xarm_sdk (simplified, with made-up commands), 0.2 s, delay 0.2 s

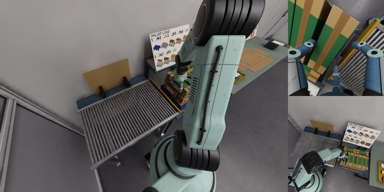R 341 -339 151, -1 -23 -97, 0 97 -23, 99, tips 0 -65 146, 46 27 147, -46 27 146. Base. Head -31 55. Camera 32 173 748, 49 -30 -82, -52 -85 0
arm.set_servo_cartesian([340.6, -339.3, 151.0, -166.5, -0.8, -180.0])
arm.set_gripper_position(591)
arm.move_thumb(0.0, -64.9, 146.1)
arm.move_index(46.3, 27.4, 146.7)
arm.move_middle(-45.9, 27.4, 146.4)
base.move(0.0, 0.0, 0.0)
head.move(-31.3, 54.9)

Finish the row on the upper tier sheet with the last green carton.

arm.set_servo_cartesian([343.9, -344.1, 182.3, -172.5, -0.8, -179.9])
arm.set_gripper_position(596)
arm.move_thumb(0.0, -65.8, 145.9)
arm.move_index(46.3, 27.5, 146.3)
arm.move_middle(-46.3, 27.4, 146.5)
base.move(-0.1, -0.1, 0.0)
